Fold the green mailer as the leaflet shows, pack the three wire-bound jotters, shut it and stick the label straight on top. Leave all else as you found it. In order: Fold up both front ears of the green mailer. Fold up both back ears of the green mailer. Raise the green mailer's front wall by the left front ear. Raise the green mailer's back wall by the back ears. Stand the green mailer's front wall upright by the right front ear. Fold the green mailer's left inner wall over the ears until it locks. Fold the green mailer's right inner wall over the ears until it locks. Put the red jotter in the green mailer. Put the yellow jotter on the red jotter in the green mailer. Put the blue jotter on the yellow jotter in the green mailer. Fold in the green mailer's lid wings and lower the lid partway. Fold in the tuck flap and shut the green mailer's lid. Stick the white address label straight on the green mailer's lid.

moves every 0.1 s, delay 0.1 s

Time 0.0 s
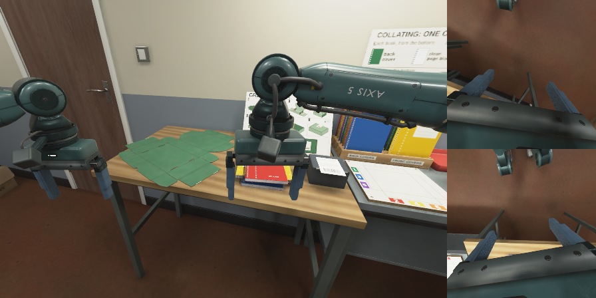C526 R517559324500600500400500501110e586515298 L417569334499600500400499500110e376526273 E500526

hold
B501501500
B503503499
B506506497
B509510496
B512513495
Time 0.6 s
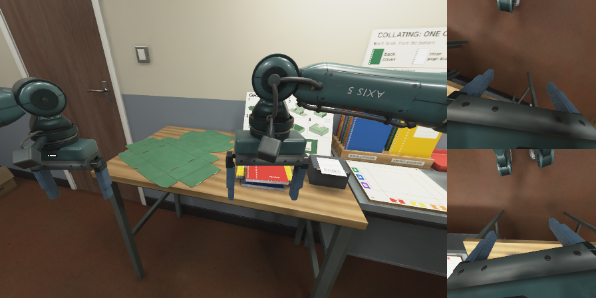C526 R517559324500600500400500501110e586515298 L417569334499600500400499500110e375526274 E500526

B515516494
B517519493
B520522491
B523525490
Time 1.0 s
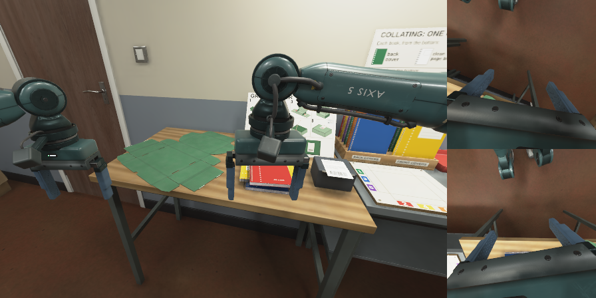C526 R517559324500600500400500501110e585515298 L417569334499600500400499500110e375526275 E500526

B525527489
B527529489
B529532488
B531534487
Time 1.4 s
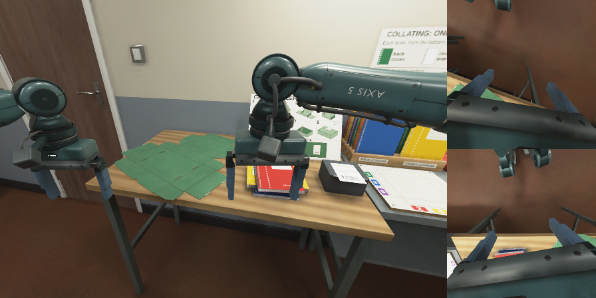C526 R517559324500600500400500501110e585515299 L417569334499600500400499500110e374526276 E500526

B533536486
B535537485
B536538485
B537538485
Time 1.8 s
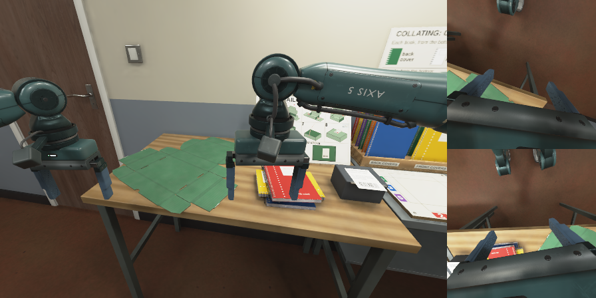C526 R517559324500600500400500501110e585515299 L417569334499600500400499500110e374526276 E500526

B537540484
B537540484
B538541484
B539541484
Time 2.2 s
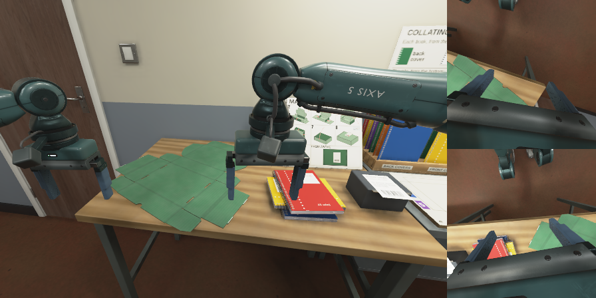C526 R517559324500600500400500501110e584515299 L417569334499600500400499500110e374526276 E500526

B538540484
B537539484
B536539484
B535538485
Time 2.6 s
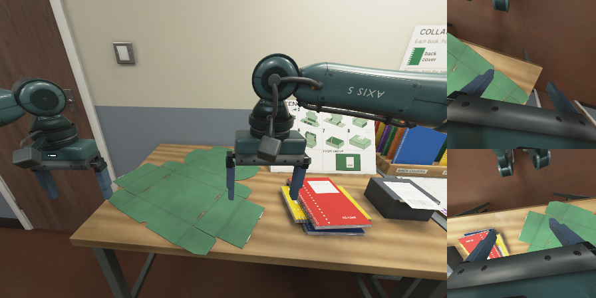C526 R517559324500600500400500501110e585515299 L417569334499600500400499500110e374526276 E500526

B534537486
B533535486
B531533487
B529531488
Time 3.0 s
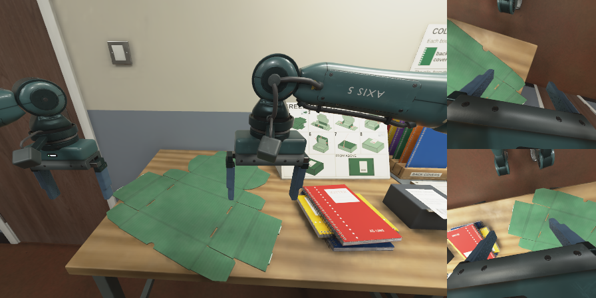C526 R517559324500600500400500501110e585515299 L418569334499600500400499500110e374526275 E500526

B527529489
B524526490
B522524490
B519521491
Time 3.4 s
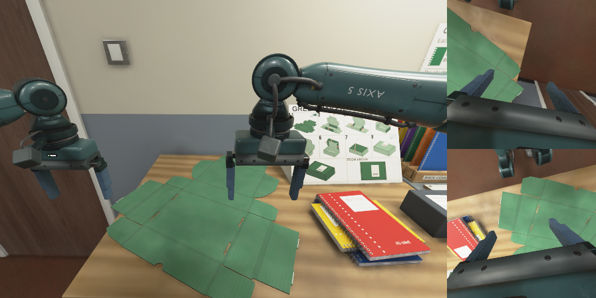C526 R517559324500600500400500501110e585515298 L418569334499600500400499500110e375526275 E500526

B517518493
B514515495
B511512495
B508509496
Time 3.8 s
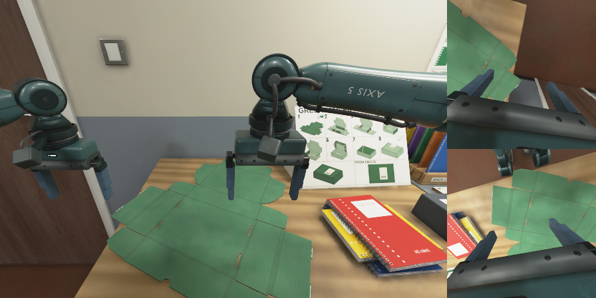C526 R517559324500600500400500501110e586515298 L418569334499600500400499500110e375526274 E500526

B506506498
hold
hold
hold
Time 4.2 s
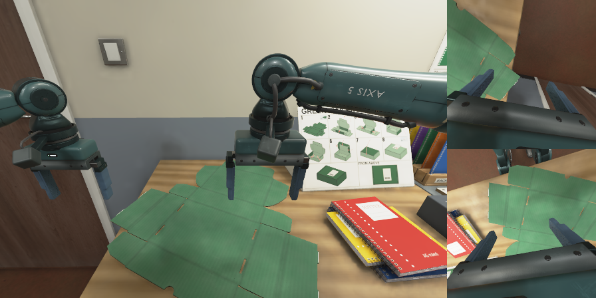C526 R517559324500600500400500501110e586515297 L418569334499600500400499500110e376526273 E500526

hold
hold
E499501
E488516
E470543
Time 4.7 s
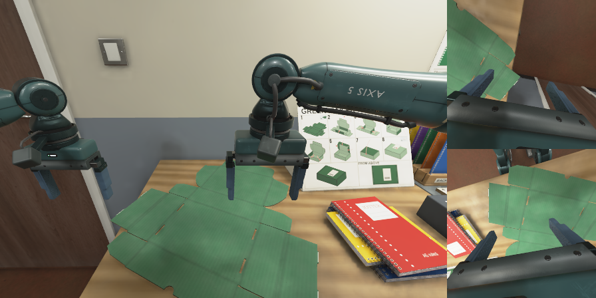C526 R517559324500600500400500501110e586515298 L417569334499600500400499500110e376526273 E500526

E452569
E445578
E455563
hold
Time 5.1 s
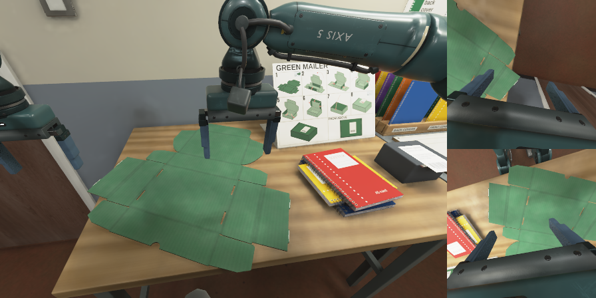C541 R499554328500600500402500482110e572509315 L399564320499600500402499482110e369520252 E490541

hold
hold
hold
hold
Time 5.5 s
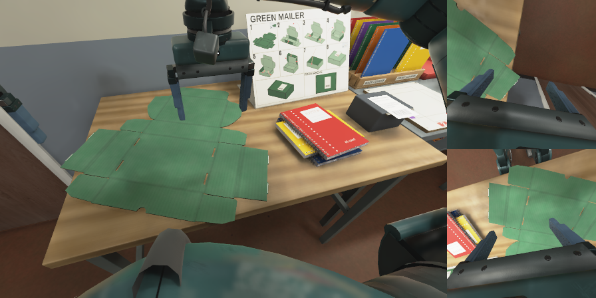C546 R493552329500600500403500476110e566508321 L393562314499600500403499475110e368519245 E486546

hold
R500502500500500500460 L502501501500501500460
R497510501500503500460 L511507507500503500460
R495519502500506500460 L521514514500506500460
R494524503500508500460 L527518518500508500460
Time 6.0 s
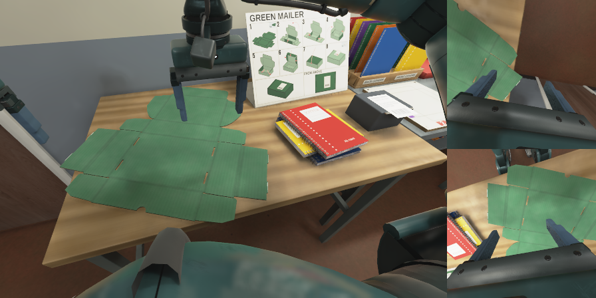C546 R492556330500600500402500480090e565509322 L398565317499600500402499479090e370519249 E486546

R493525503500508500460 L529518519500508500460
R493525503500508500460 L529518519500508500460
R493525503500508500460 L529518519500508500460
R493525503500508500460 L529518518500509499460e514500525
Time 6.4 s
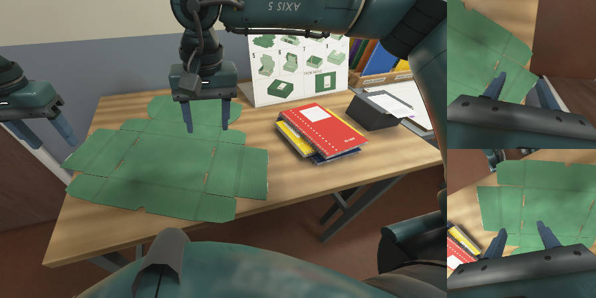C546 R489566331501600500400501492054e563514324 L410573325499600500400499491054e374520260 E486546

R493525502500508501460 L529518518501508499460
R493525503500508501460 L528518518501508500460
R493525503500508500464 L529519519500508500464
R493525503500509500500e492508503 L529518519500509500500
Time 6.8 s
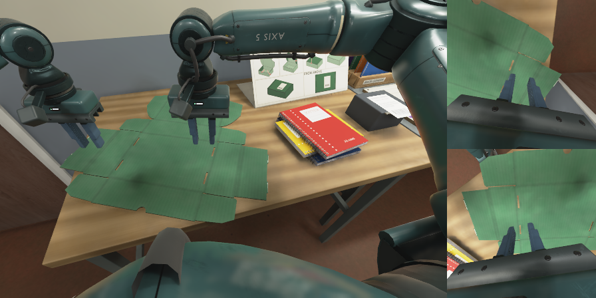C546 R486577332500600500400500503018e560518326 L422580333500600500400500504018e381521270 E486546

R494525503500509500500e494507502 L528518519500508500500
R494526503500508500500 L528519518500508500500
R494527502500507500500 L526520517500508499500
R495528501500505501500 L518524512501505499500e514510515
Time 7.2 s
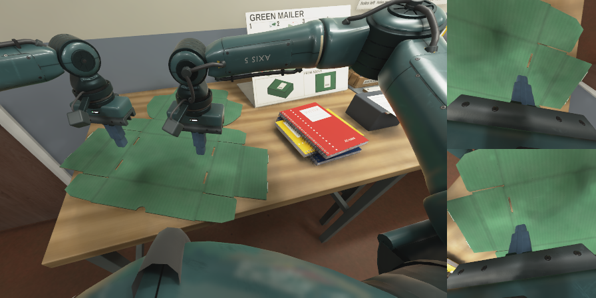C546 R483588333501600500401501515000e556522327 L434588340500600499401500516000e390525280 E486546

R497528501 L508527506501502500500e507509508
R499524501 L502524502
R500517500500500500500 L501517500
R500508499
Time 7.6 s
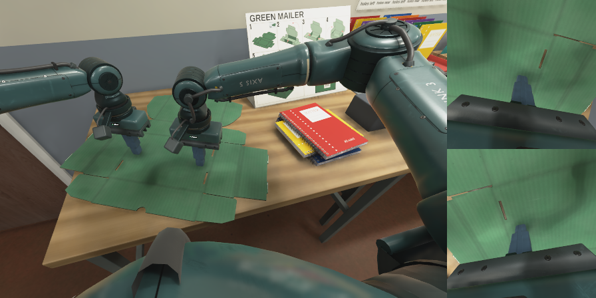C546 R482597334500600500402499517000e555527328 L436598342500600500402500517000e392529283 E486546

R501508499 L499503500
hold
hold
R505507503499495499500 L503503497499496500500
R510505508499491499500 L506504493499491500500
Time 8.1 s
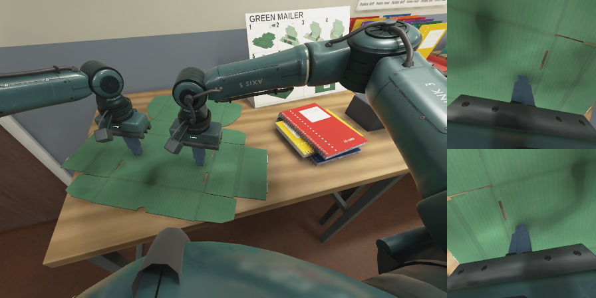C546 R482597334499600500401499515000e556527328 L436598342500600500401500515000e392529283 E486546

R514505512500488499500 L510504489499488500500
R514505513500488500500 L511504488499487500500
R513505512500488500500 L511505488499487500500
R512505512500488499500 L511505489499488499500
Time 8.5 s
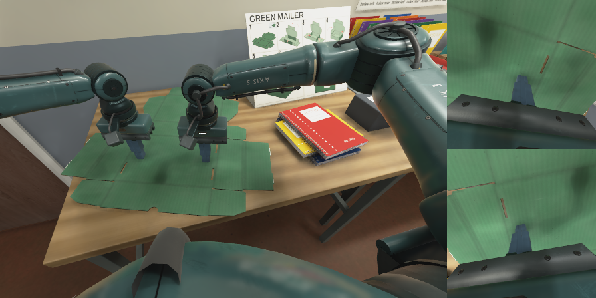C546 R487597338499600500400499499000e560528328 L440598338499600501400499498000e392528283 E486546

R512505512500487499500 L512505488499488499500
R512505513500487499500 L512505488499488500500
R511505513500488500500 L513505488499488500500
R511503511500489500500 L511503488499488500500e501496500
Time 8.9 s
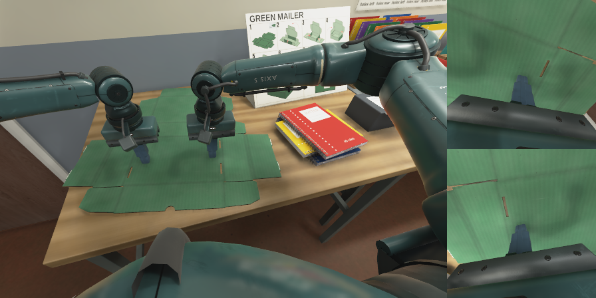C546 R491596342499600500402499481000e563528327 L445598334500600501402500481000e392528283 E486546

R517493504500492499500 L502494483e494490493
R526484494 L490484476499497500500e483489483
R536482483 L479482466e473489472
R544489477 L473490458
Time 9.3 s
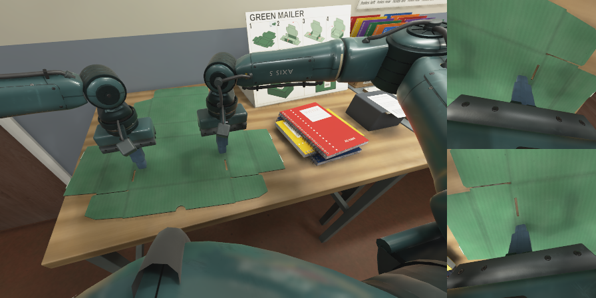C546 R501592340500600500403500474000e573526324 L442593324500600501403500474000e386524276 E486546

R550495476 L469496454499500500500
R550496475 L469497453
R550496475e551498471 L469496453
R547499476 L471499456
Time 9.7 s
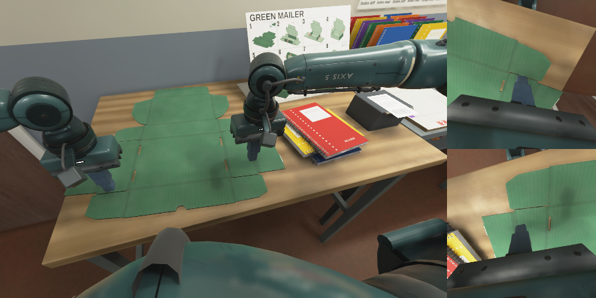C546 R521590330500600500403500474000e594525315 L430591305500600500403500474000e372524258 E486546

R536509482 L478509467
R522520489 L487521480
R510523495 L493523491
R503518498500500500500 L497517497
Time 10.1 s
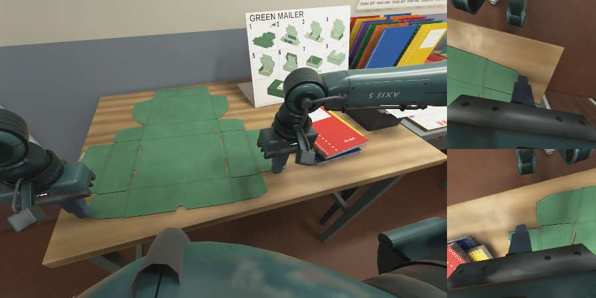C546 R532596324500600500403500474000e604529308 L423597295500600500403500474000e367528247 E486546

R501509500 L500509500
hold
R500504500
hold
R500503500 L499507500
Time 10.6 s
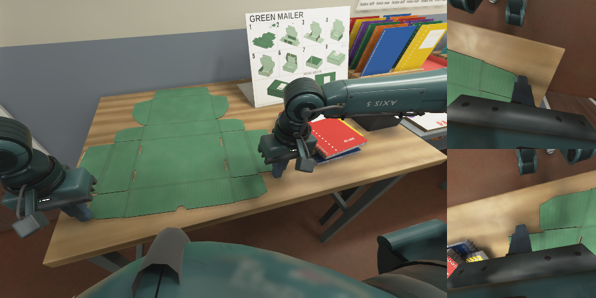C546 R532597325500600500403500474000e604530308 L423597296500600501403500475000e367529247 E486546

R499497497499502500500 L495500502499502500500
R497492493500504500500 L489492505499504500500
R493493487500507500500 L480493511500507500500
R492500483500508500500 L475498513500509500500
